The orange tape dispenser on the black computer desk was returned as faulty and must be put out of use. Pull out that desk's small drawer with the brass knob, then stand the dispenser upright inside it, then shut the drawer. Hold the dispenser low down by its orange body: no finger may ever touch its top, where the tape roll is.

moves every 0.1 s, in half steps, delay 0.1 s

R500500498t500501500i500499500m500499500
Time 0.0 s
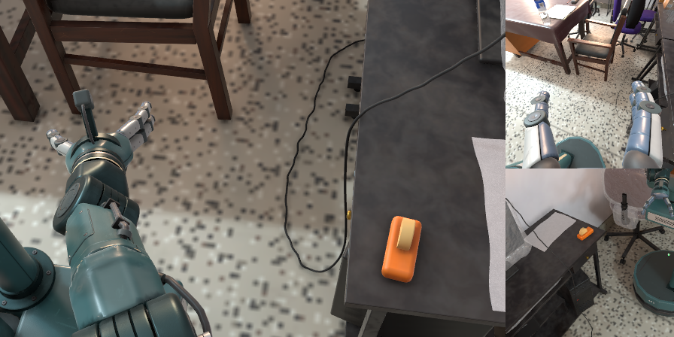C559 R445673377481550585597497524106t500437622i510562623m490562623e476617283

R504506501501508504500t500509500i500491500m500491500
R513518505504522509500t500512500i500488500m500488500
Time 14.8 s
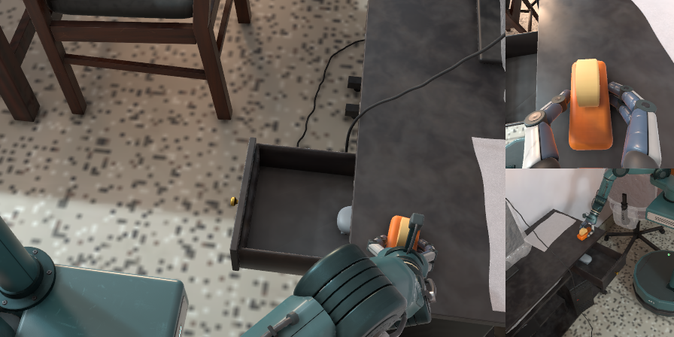C559 R555750369520570569596500472044t500470622i510529623m490529623e519661312

Rt500530489i500477494m500473492
hold
R498494498
R493474504500504500500
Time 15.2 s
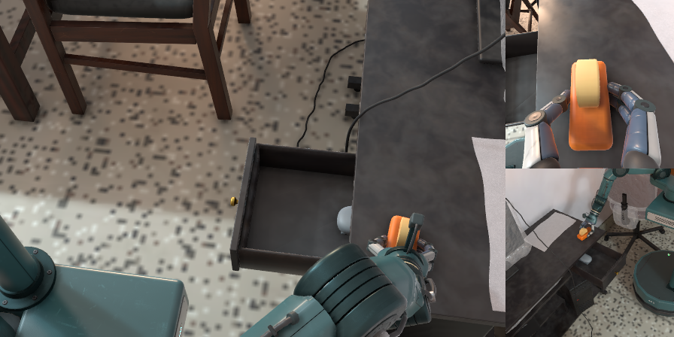C559 R555750369520570569596500472044t500471622i510529622m490529623e519661312

R485456514500508500500
R469458534502520500500
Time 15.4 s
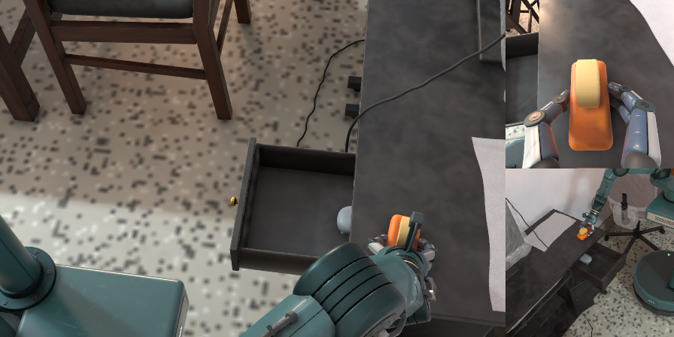C559 R555748369520570569596500471044t500471622i510529622m490528623e518659312

R452472552502530500500
R444488560500532498500
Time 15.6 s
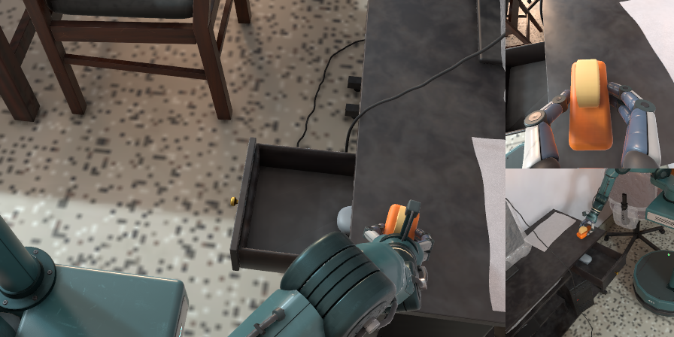C559 R551743374527569567593500462044t500471622i510529622m490528623e510655316

R444500560500532500500
R442506560500534502500
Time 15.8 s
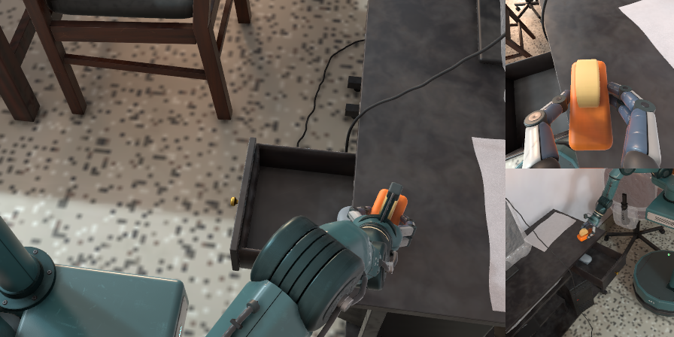C559 R546742379533569564589500454044t500471622i510529622m490528623e507655318

R444508560500534500500
R446508559500534500500
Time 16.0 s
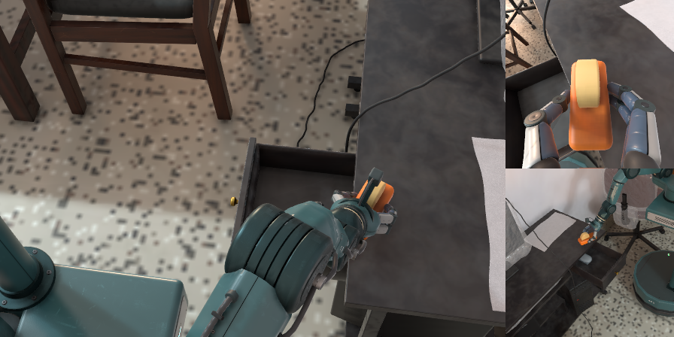C559 R540743386540569560583500444044t500471622i510529622m490528623e500656323

R446508559500536500500
R446508559500536498500e453498609
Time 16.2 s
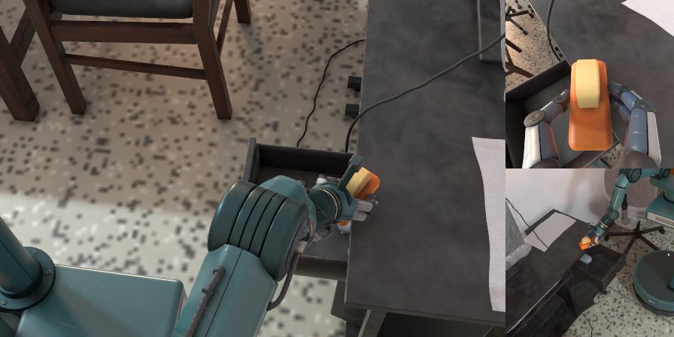C559 R534745392547570554575501434044t500471622i510529622m490528623e495657332

R446506559500536498500
R454504549500530498500
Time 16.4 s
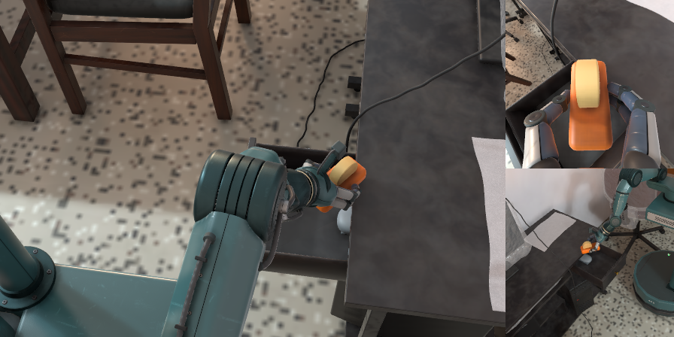C559 R527746400555570546564500423044t500471622i510529622m490528623e487656348

R465502535500522498500
R481500517500514500500
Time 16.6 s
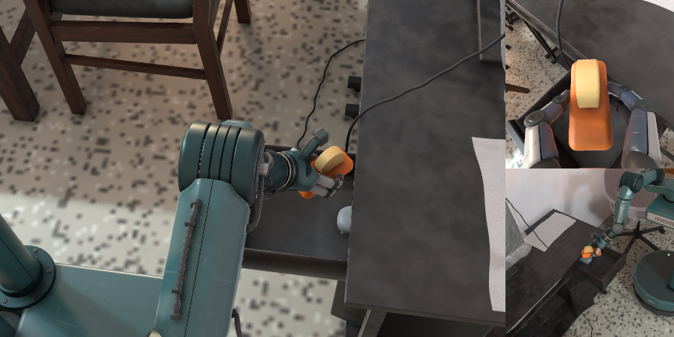C559 R523747405559570541557500418044t500471622i510529622m490528623e485657352

R493498506
hold
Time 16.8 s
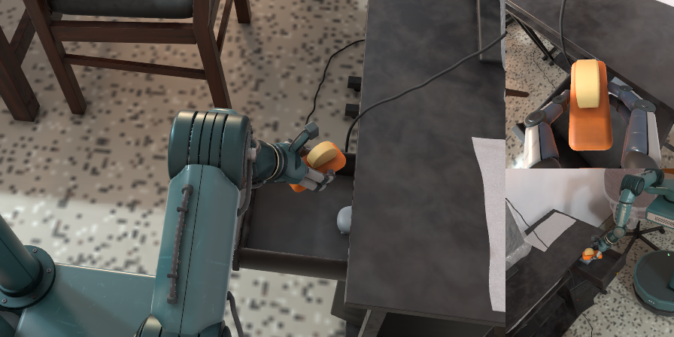C559 R521747407561570538553500415044t500471622i510529622m490528623e483657356

hold
R500524498
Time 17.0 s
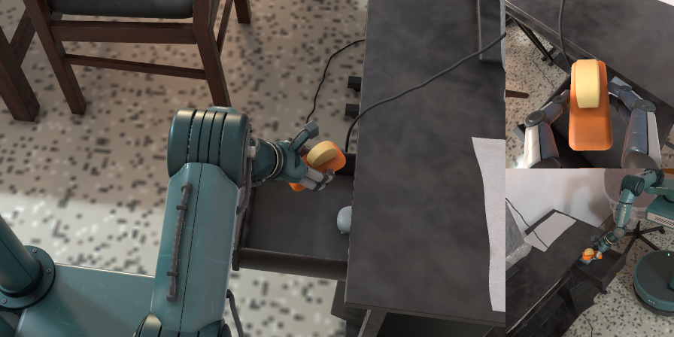C559 R521747407561570537552500415044t500471622i510529622m490528623e482657356

R500552498
R500572498
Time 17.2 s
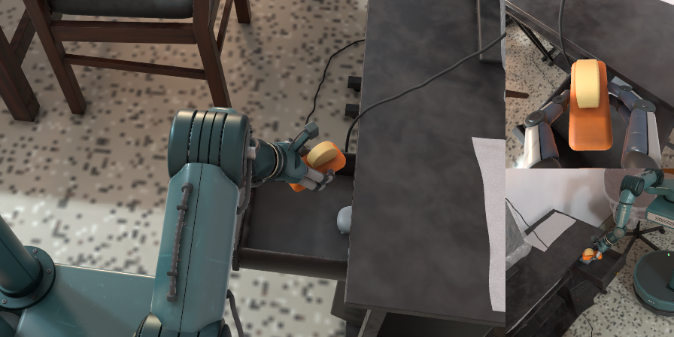C559 R521749407561570537552500415044t500471622i510529622m490528623e483659357

R500580498
R499582496
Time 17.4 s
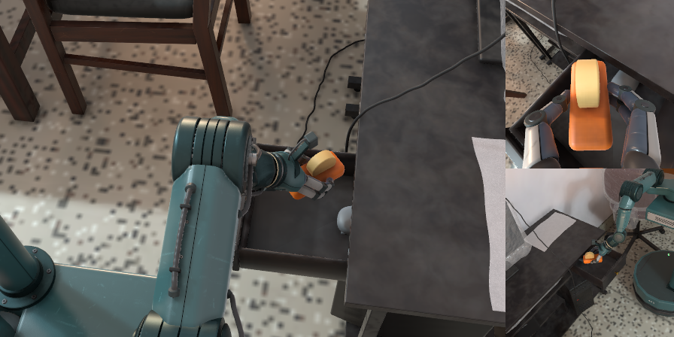C559 R521757407561570537552500415044t500471622i510529622m490528623e483666359

R497578497
R498562498
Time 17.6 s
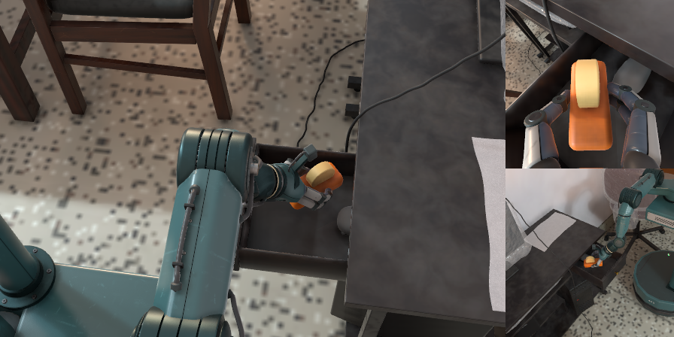C559 R521766407561570537552500415044t500471622i510529622m490528623e483675360

R498542498
R500528498
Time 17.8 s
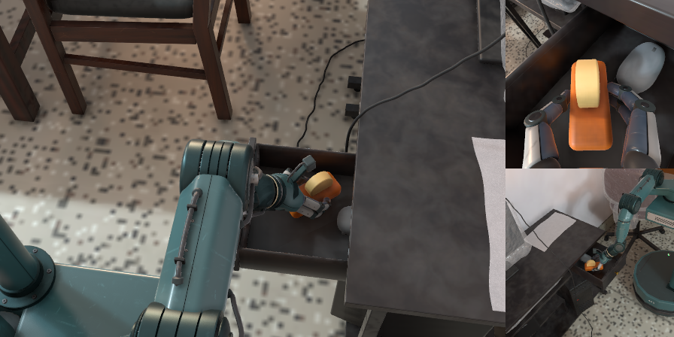C559 R521774407561570537552500415044t500471622i510529622m490528623e483682361

R499520496
hold
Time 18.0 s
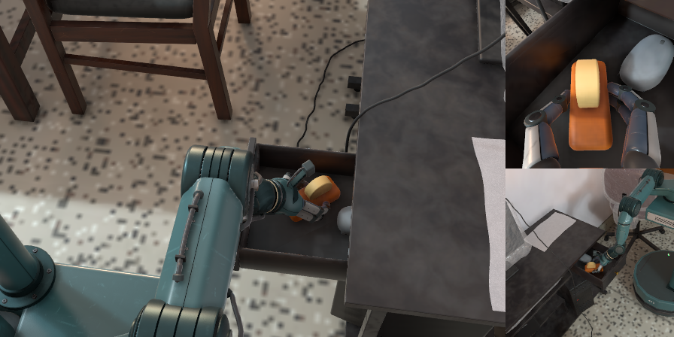C559 R521777407561570537552500415044t500471622i510529622m490528623e483685361

R498502498t500523493i500483496m500480495
Rt500508499i500494499m500493499
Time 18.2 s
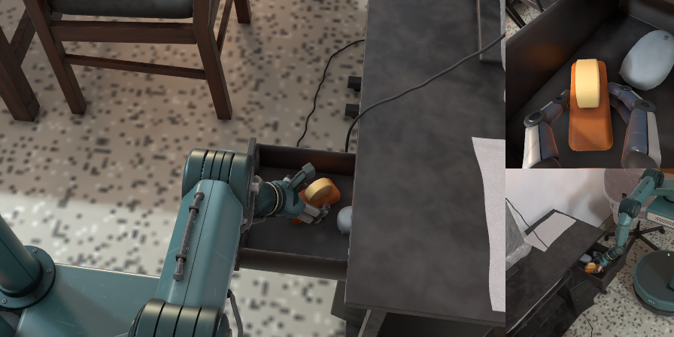C559 R521778407561570537552500415044t500471622i510529622m490528623e483687361

Rt500499500i500501500m500501500
Rt500498500i500502500m500502500
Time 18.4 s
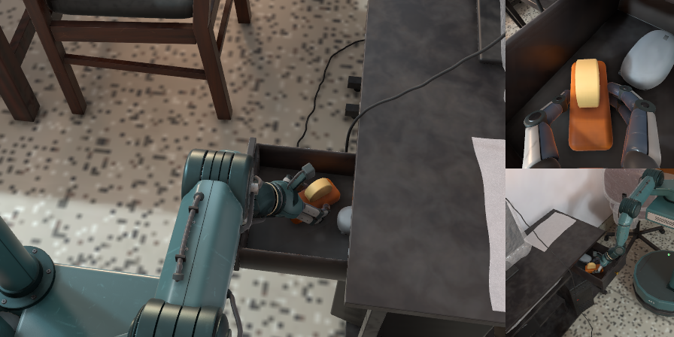C559 R521779407561570537552500415048t500468622i510531623m490531623e483687361

Rt500497500i500503500m500503500
Rt500496500i500504500m500504500
Rt500493500i500507500m500508500
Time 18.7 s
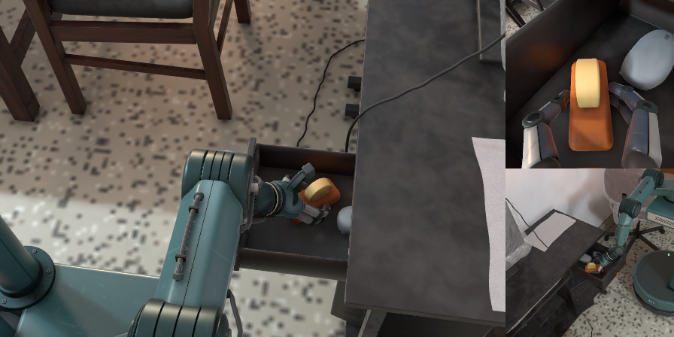C559 R521779407561570537552500415050t500467622i510532623m490531623e483687361

Rt500495500i500505500m500509500
Rm500509500
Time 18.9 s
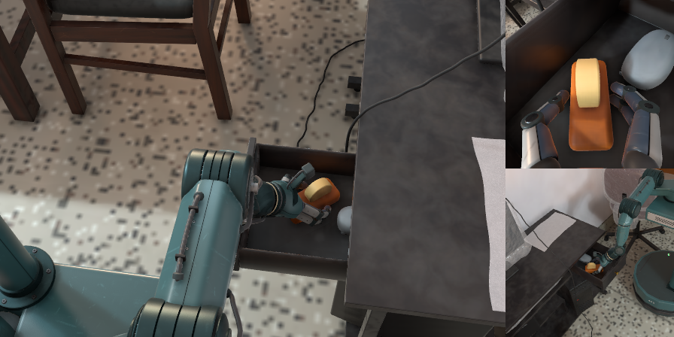C559 R521779407561570537552500415057t500463622i510536623m490534623e483687361

Rm500508500
hold
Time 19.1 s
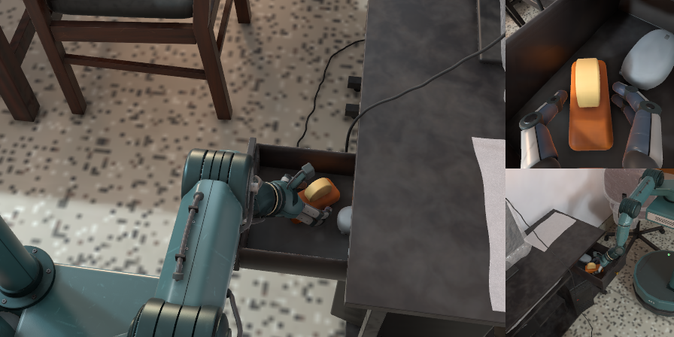C559 R521779407561570537552500415061t500462622i510537623m490538623e483687361

hold
R500472498
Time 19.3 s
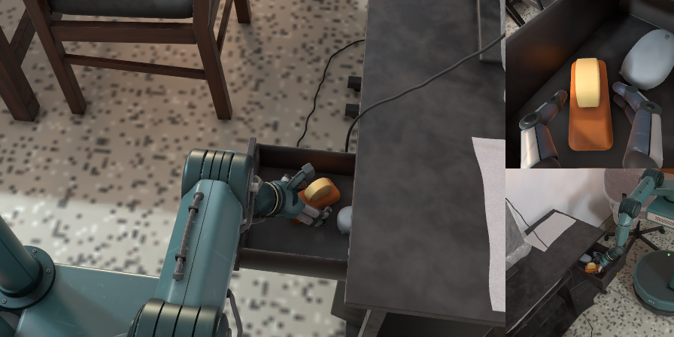C559 R521779407561570537552500415062t500462622i510537623m490540623e483687361

R500442498m500502500
R498416498m500497500
